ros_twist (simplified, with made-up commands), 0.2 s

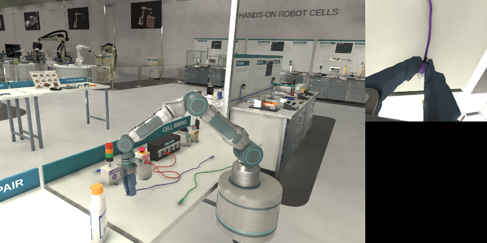R 496 401 64, -17 5 -98, -93 31 18, 11. Base. Camera -143 1298 736, 38 -88 -27, -91 -41 4

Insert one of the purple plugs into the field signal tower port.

twist: {linear: {x: 0.096, y: -0.073, z: 0.015}, angular: {x: -0.19, y: -0.38, z: -0.98}}
gripper: {position: 0.007}
cmd_vel: {linear: {x: 0.000, y: 0.000}, angular: {z: 0.00}}
